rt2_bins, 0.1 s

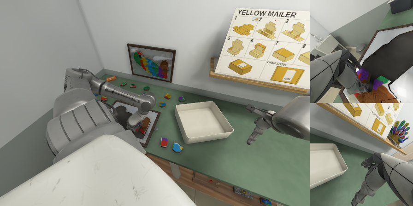R 561 -24 273, 0 0 -100, 100 0 0, 104, tips 9 -10 133, 25 112 135, 7 113 135, -11 113 131. L 251 433 46, 0 -1 -100, 100 -7 0, 30, tips 13 -18 134, 16 -80 135, 7 -48 70, -11 -46 62. Base. Head 50 47. Camera 106 63 688, 44 52 -73, 77 -64 0

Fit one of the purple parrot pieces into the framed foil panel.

0 128 128 128 128 128 128 0 128 128 128 128 128 128 128 128 128 128 128 128 128 128 124 128 128 128 219 128 128 128 128 127 128 128 128 128 128 128 128 128 128 128 128 128
